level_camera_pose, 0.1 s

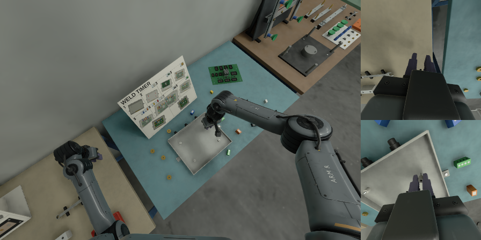R 167 820 278, 0 100 0, 92 0 39, 13. L -436 778 88, 0 100 0, 94 0 35, 22. Base. Camera 1714, 0 93 36, 100 0 0
R542705320500600500592500539013 L391695272500600500594500535022 B500500500

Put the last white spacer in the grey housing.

R542706320500600500592500539007
